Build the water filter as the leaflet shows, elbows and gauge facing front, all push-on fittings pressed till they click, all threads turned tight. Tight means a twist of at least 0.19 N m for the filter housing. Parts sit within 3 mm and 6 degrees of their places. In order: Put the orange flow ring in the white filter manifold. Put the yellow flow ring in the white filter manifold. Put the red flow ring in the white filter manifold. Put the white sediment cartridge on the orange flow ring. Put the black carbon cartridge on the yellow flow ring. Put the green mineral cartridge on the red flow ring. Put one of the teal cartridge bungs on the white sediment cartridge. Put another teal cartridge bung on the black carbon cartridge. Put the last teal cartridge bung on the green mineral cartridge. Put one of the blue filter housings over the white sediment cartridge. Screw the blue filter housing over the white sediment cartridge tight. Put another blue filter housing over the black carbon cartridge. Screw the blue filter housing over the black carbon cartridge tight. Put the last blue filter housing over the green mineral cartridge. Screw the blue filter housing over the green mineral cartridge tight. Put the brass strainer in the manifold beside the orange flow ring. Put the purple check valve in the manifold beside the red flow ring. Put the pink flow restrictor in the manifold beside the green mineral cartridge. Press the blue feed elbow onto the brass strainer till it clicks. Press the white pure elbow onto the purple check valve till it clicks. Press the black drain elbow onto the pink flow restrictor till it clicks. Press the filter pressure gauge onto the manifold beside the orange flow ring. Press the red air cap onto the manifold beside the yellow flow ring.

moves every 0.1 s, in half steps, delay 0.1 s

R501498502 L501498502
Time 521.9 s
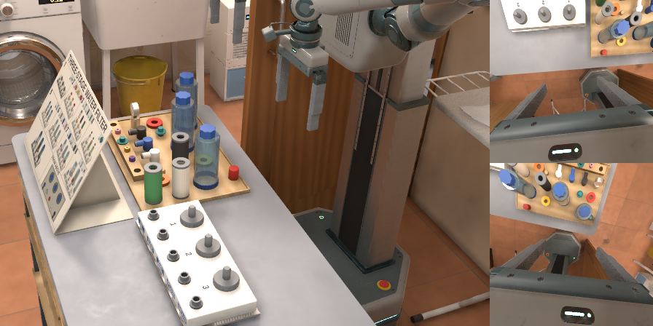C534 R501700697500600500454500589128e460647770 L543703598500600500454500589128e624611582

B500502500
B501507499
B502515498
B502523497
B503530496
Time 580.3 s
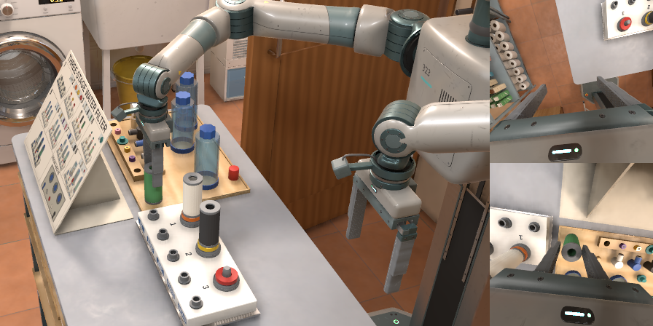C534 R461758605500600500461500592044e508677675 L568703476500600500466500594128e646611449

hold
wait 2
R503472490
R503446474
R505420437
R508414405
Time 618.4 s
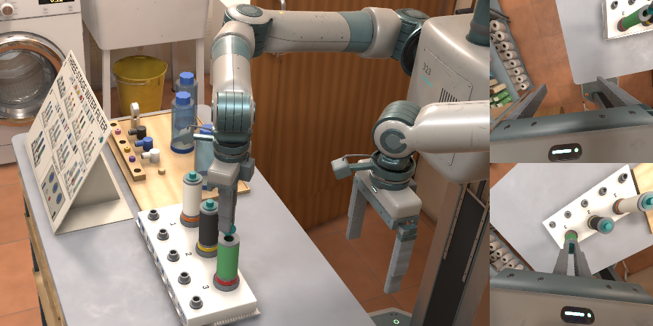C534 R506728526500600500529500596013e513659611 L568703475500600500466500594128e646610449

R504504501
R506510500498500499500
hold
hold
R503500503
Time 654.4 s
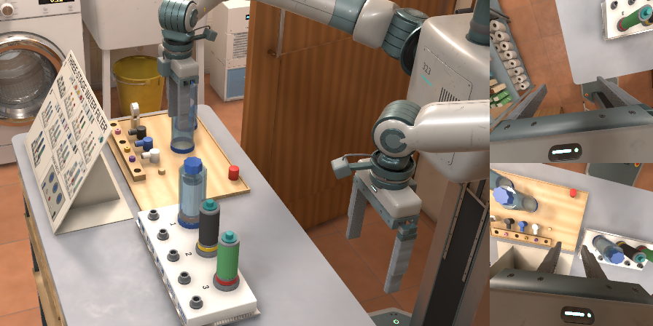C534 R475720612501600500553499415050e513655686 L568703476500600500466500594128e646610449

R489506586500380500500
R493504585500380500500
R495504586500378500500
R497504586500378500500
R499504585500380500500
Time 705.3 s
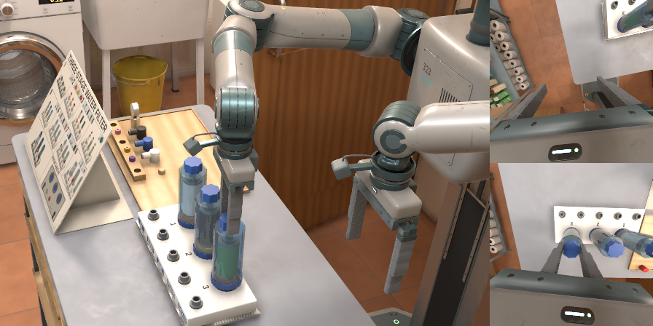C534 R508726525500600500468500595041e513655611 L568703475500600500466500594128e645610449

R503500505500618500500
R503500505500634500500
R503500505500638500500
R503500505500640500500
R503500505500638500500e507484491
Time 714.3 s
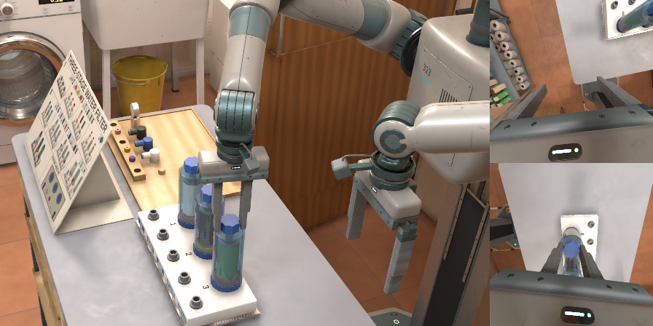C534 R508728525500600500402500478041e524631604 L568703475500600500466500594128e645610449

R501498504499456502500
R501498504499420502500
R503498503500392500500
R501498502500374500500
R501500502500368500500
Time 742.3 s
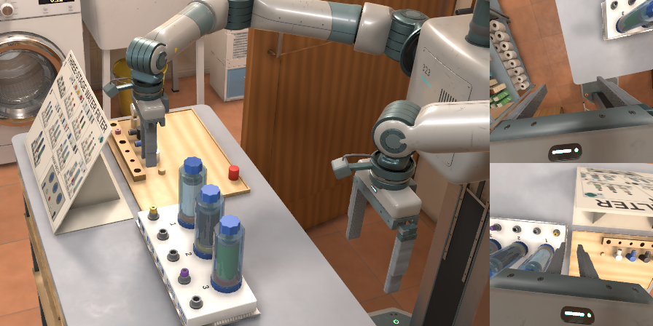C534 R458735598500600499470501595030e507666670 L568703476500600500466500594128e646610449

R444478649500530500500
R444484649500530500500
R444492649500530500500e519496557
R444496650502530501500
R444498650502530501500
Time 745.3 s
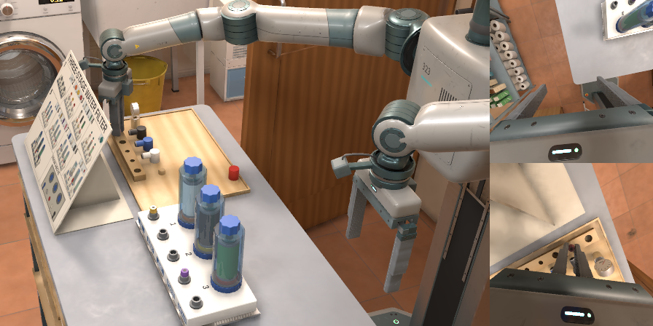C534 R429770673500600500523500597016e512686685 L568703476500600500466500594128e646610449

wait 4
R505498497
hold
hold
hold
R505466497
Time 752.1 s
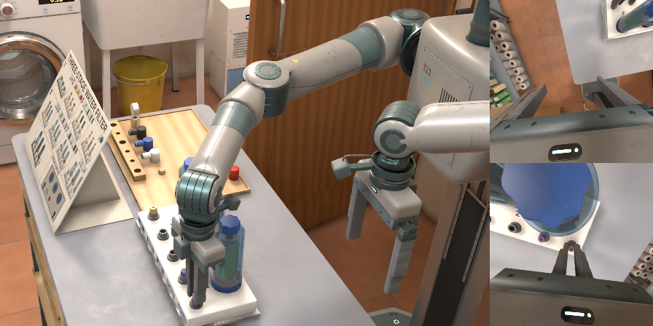C534 R493762508500600500555500416015e525681586 L568703475500600500466500594128e645610449

hold
R501498502500500500511
hold
hold
hold
hold
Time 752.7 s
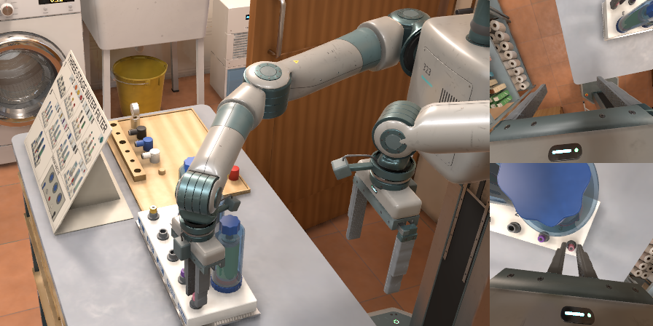C534 R493762508500600500555500416026e525681586 L568703475500600500466500594128e645610449

hold
R501466504
R499436510
R485414539499502502500
R471418575
R453440611500504500500
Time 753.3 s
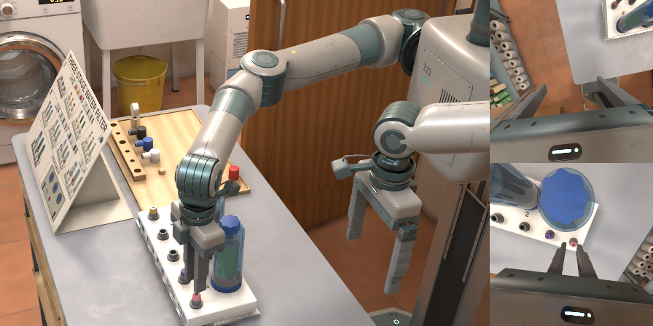C534 R491750513499600500554501416026e520673593 L569703475500600500466500594128e645610449

R445466632501504498514
R440484643501506498500e448480629
R441492646
R443492646501504498500
R445492647501504498500
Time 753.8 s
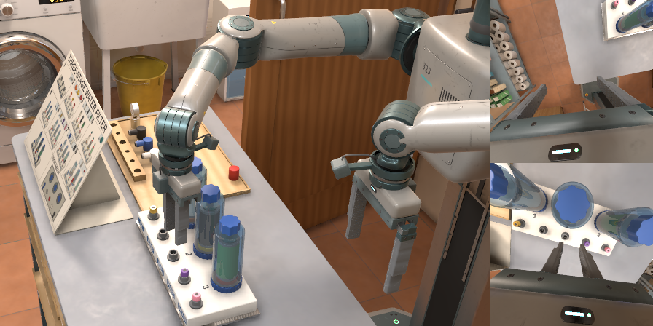C534 R477745543500600500551500414040e508668623 L568703475500600500466500594128e645610449

R446492649500506500500
R448492650
R451494653500504500500
R456494652501504498500
R460494653501504498500
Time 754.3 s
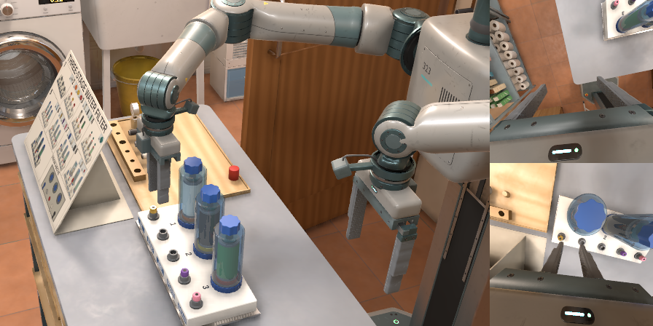C534 R466744576500600500548500412040e505667652 L568703476500600500466500594128e646610449

R462496651502506499500
R466498654
R470498654500504500500e522494608
R473498657500504500500e526498607
R476496655500506500500e530502602
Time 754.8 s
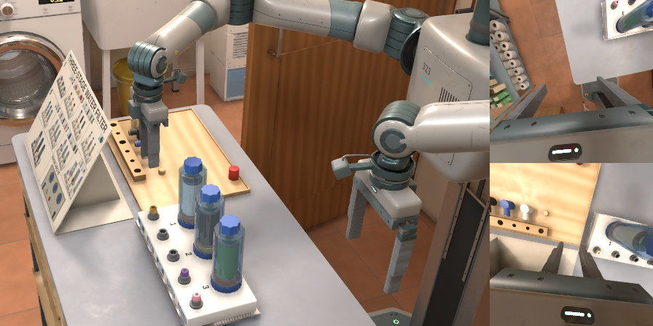C534 R458744610500600500545500411040e509666678 L568703476500600500466500594128e646610449

R480498656e533506596
R480504654500504500500e534506588
R483516653502504501500
R486530650502504501500
R487548644502504501500
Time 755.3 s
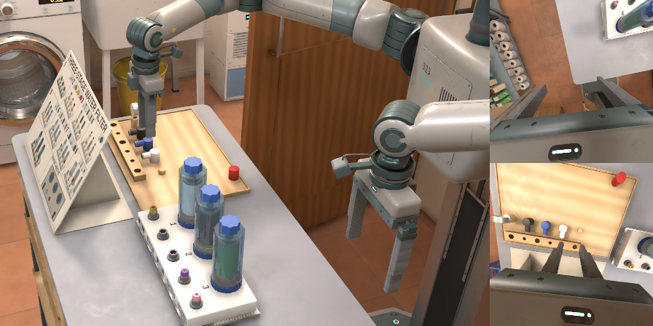C534 R453746644500600500542500409040e518668699 L568703476500600500466500594128e646610449

R488562632500504500500
R493572593
R498576553
R501554519
hold
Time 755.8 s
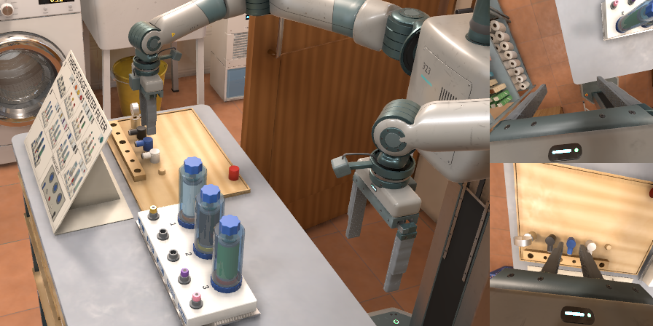C534 R452761663501600500541499409040e522675707 L568703476500600500466500594128e646610449

hold
hold
hold
hold
hold
R501498496
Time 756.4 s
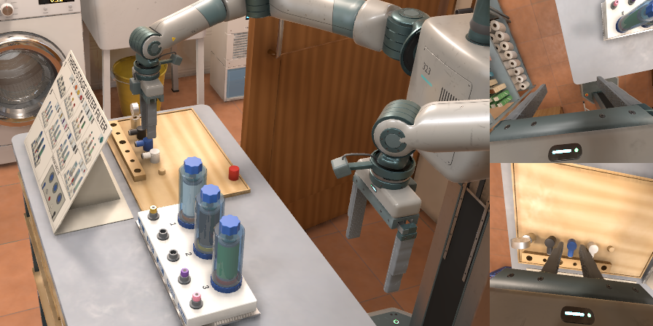C534 R452762663500600500540500409040e522676707 L568703476500600500466500594128e645610449

R502498494
hold
hold
hold
R500510500500502500500
R497522497
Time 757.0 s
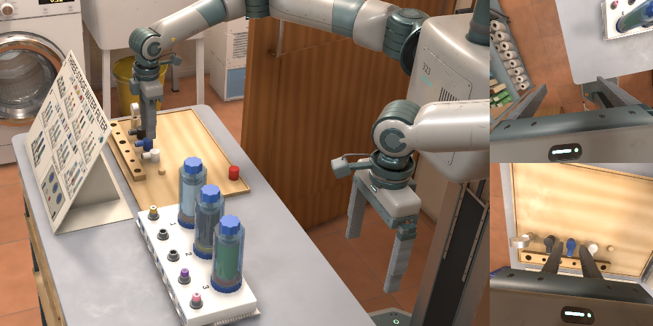C534 R452762662500600500540500409040e522676706 L568703476500600500466500594128e645610449

R497536497502504501500
R499542498
R502540501499500502500
R502532501
R502518501
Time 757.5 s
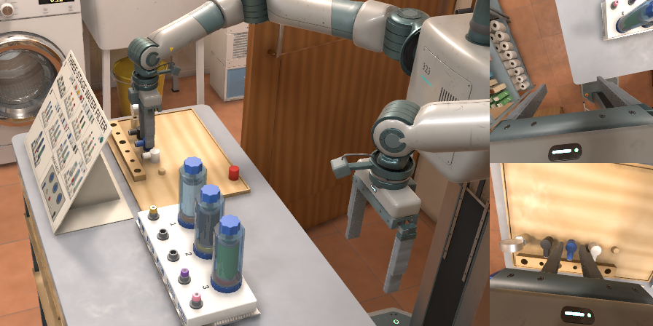C534 R451770661500600501539500408040e521679705 L568703476500600500466500594128e645610449

hold
hold
R502498501500500500460
hold
hold
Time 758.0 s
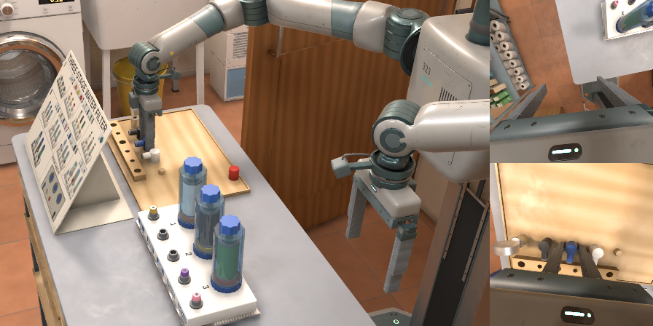C534 R451772662500600500539500408027e521680704 L568703476500600500466500594128e646610449

hold
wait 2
R503466497e497478497
R505436489e498464499
R508408455e489458487
R517404416
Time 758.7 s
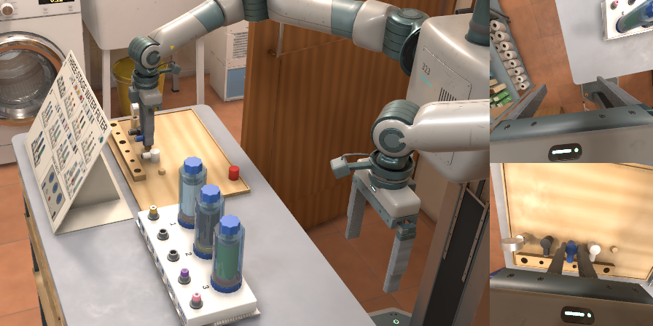C534 R451764659499600500539500408027e521675705 L568703476500600500466500594128e645610449

R521414379
R524428361
R525450351
R526466347
R526482345500502500500e459486395
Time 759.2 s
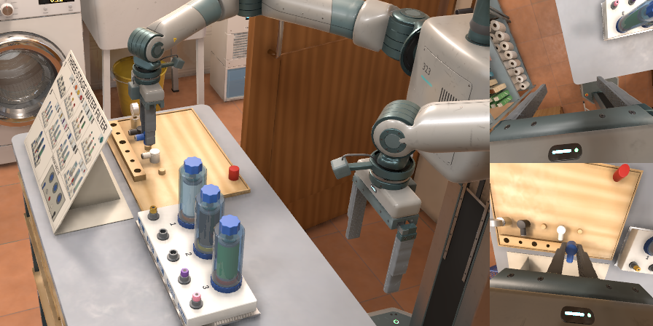C534 R455750630500600500539501408027e514670691 L568703476500600500466500594128e645610449

R527492343
R527496343
R527498343
R526500345
R525504351
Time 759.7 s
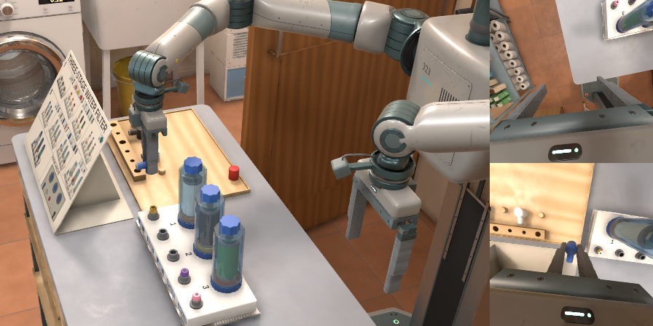C534 R461749595500600501538501408027e506668666 L568703476500600500466500594128e646610449

R521522379
R515536417
R507532458
R504518487
hold
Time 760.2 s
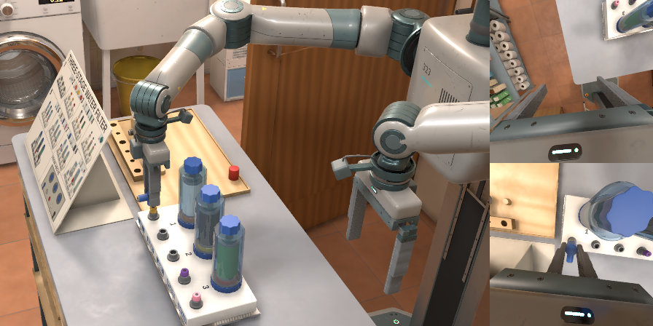C534 R463754577500600501538501408027e505672650 L568703475500600500466500594128e646610449

hold
hold
hold
hold
hold
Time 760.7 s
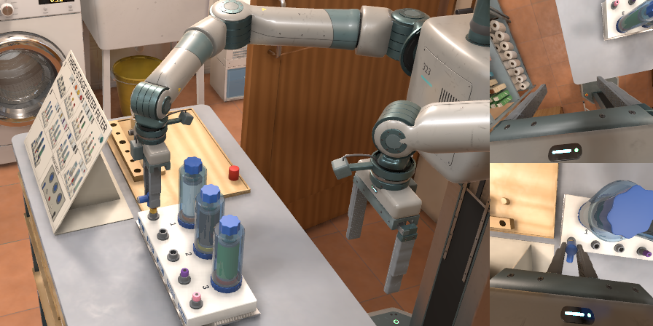C534 R463755577500600500538501408027e505672650 L568703475500600500466500594128e646610449

R501498504
hold
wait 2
R501502502
R504508501498500499500
R504518501
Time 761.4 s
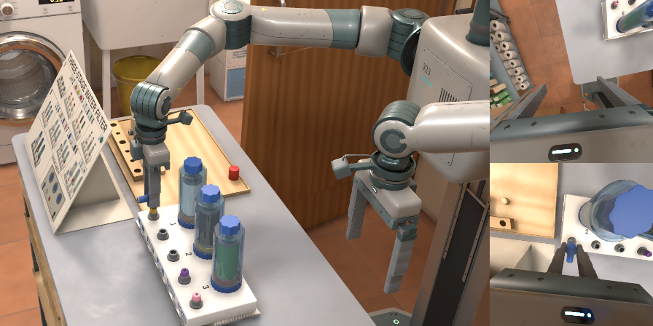C534 R463755577500600500538500408027e505673650 L568703475500600500466500594128e646610449

R503526503
R501530502
R501528502
R501522502
R501516502
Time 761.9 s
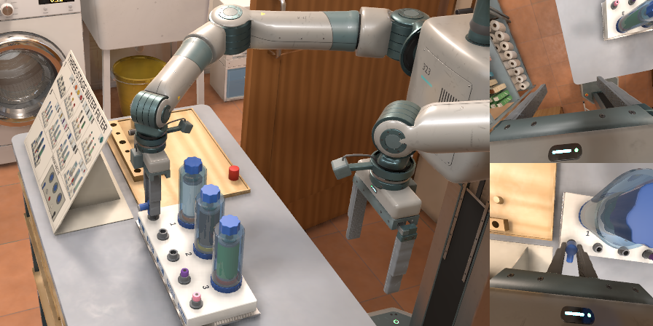C534 R464761577500600500538500408027e505676650 L568703475500600500466500594128e646610449

R501510502
hold
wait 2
R503508503
R503514503
R503520505
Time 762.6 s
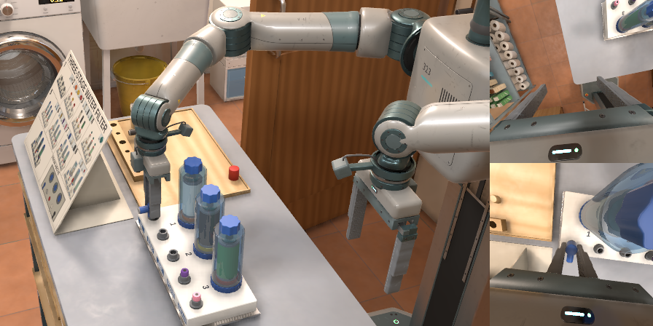C534 R463762577500600500538500408027e505677650 L568703475500600500466500594128e646610449

R505526505
R504534507
R504538507
R506538508
hold
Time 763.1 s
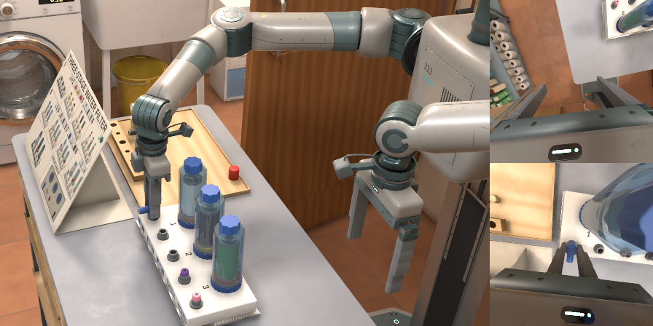C534 R463763577499600499538500408027e505678650 L569703475500600500466500594128e645610449

hold
R505518505
R503502503
R503498503
R503496503501500498511
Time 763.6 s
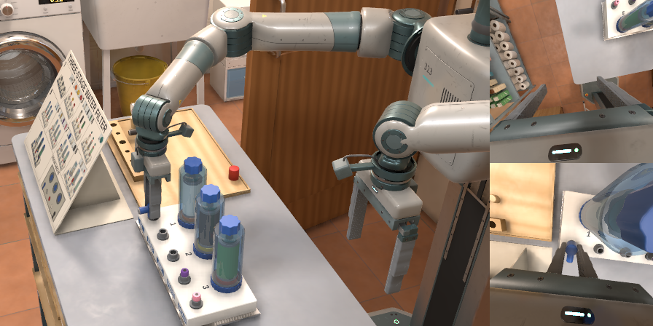C534 R463763577499600499538500408027e505677650 L568703475500600500466500594128e645610449

hold
hold
hold
hold
hold
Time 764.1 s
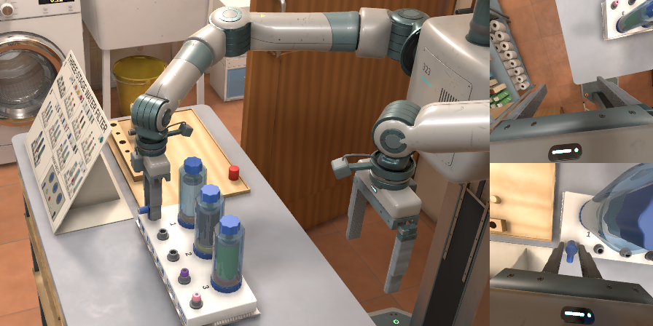C534 R464762577500600500538500408038e505677650 L568703475500600500466500594128e646610449

R501472502
R501440502e499464496 Le492502500
R498400506
R498382516
R485400554
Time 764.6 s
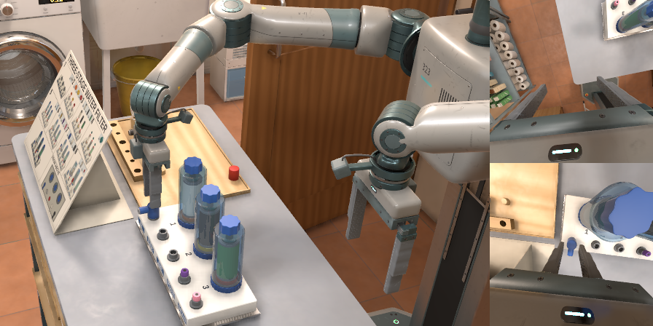C534 R463751577500600500538500408038e505672651 L568703475500600500466500594128e646610449

R471436596501500498503
R464474631
R462490643500498500500
R472498648
R480498646
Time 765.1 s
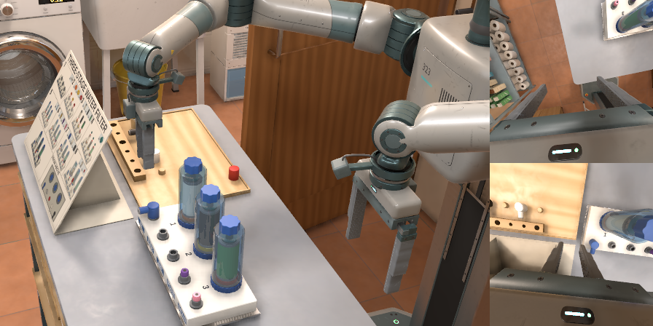C534 R456740603500600500539500408041e508665672 L568703476500600500466500594128e646610449

R490500647
R497504646e534502601
R506520643e537508598
R512540636e538518589
R515568618e534532574
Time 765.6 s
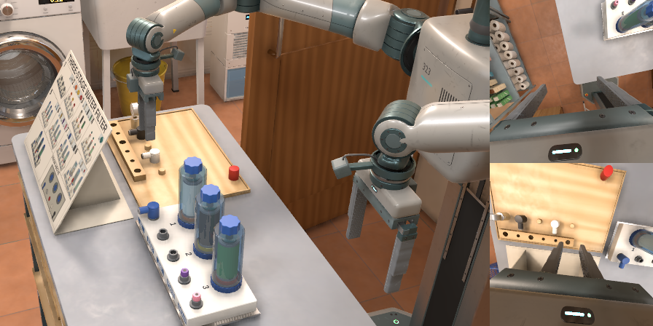C534 R455744635500600500539500408041e516667695 L568703476500600500466500594128e646610449

R514588593
R509594557
R505582526500498500500
R502552507
R502524501
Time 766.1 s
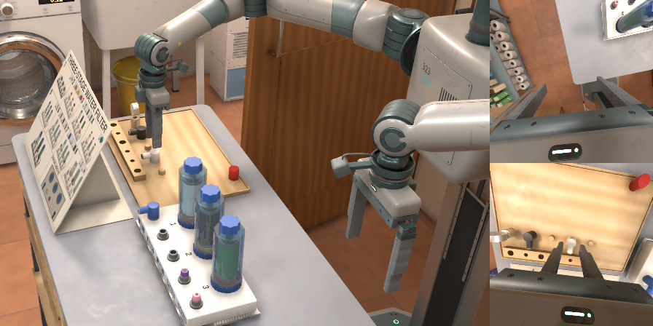C534 R457762648500600500540500408041e520675703 L568703476500600500466500594128e646610449

hold
hold
hold
hold
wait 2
R502496499
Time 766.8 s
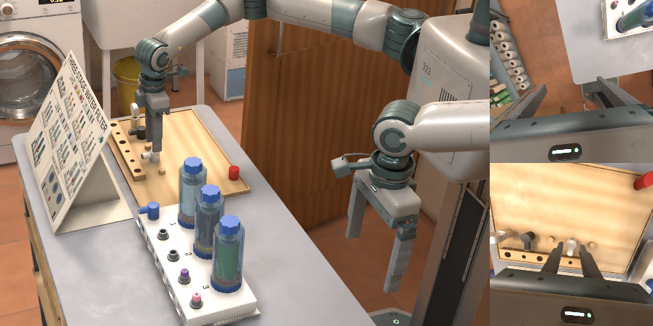C534 R457763648500600500540500408041e520675703 L568703476500600500466500594128e646610449

hold
hold
R502498499
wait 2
R502522501
R504544501500502500500
R504554501
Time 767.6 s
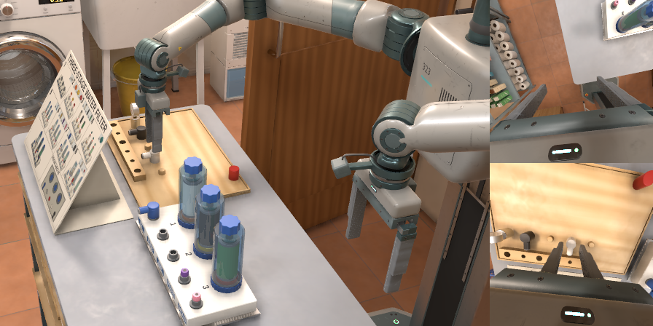C534 R457764647500600500540500408041e519677702 L568703476500600500466500594128e646610449

R504546501
R502528501502500501500
hold
hold
R502498501500500500460
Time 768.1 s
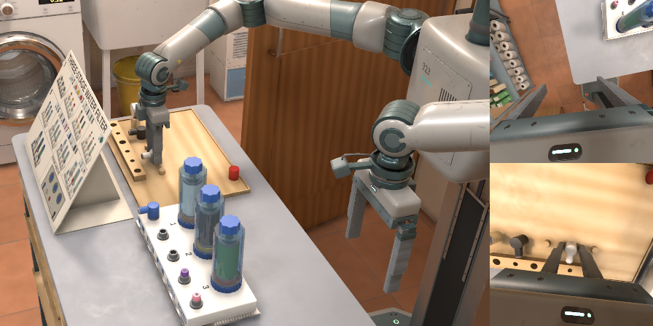C534 R457772647500600501539500408041e519680701 L568703476500600500466500594128e646610449

hold
hold
hold
hold
hold
hold
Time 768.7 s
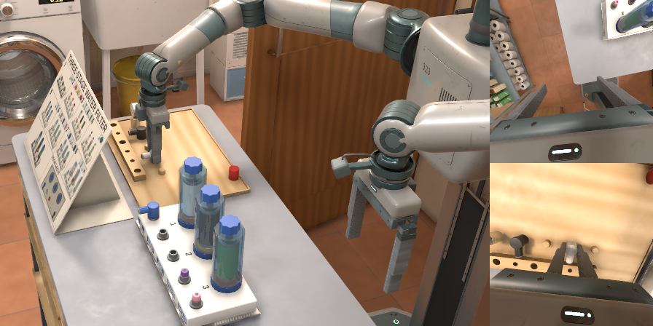C534 R457772647500600500539500408027e519680701 L568703476500600500466500594128e646610449

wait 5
R503498503
hold
hold
hold
R503466497
R501434488
R503408453e486458477
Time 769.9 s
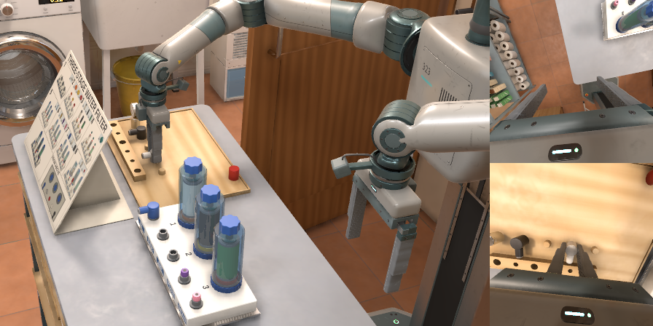C534 R457770647500600500539500408027e519678702 L568703476500600500466500594128e646610449

R505404416e475456454
R505410383e464458428 Le491498502
R508422365e462466413
R509446355e460476398
R513470348
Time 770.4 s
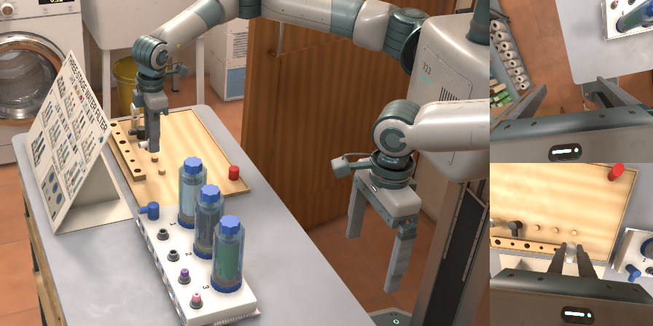C534 R458751626500600500539500408027e512669687 L568703476500600500466500594128e646611449

R517486347
R522496344
R526498345
R531498345
R538498347
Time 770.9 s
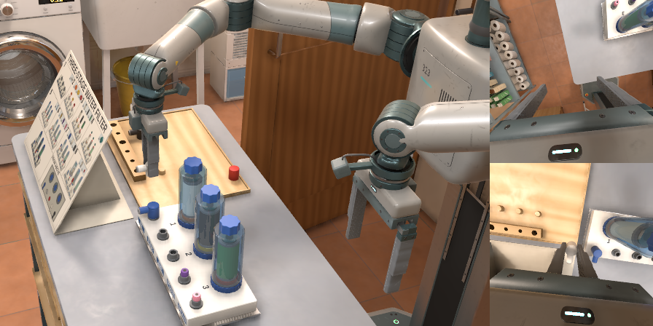C534 R461749592501600501539501408027e506669660 L568703476500600500466500594128e646610449

R544500350
R549500352e503502370
R553500353
R557500354
R560502357
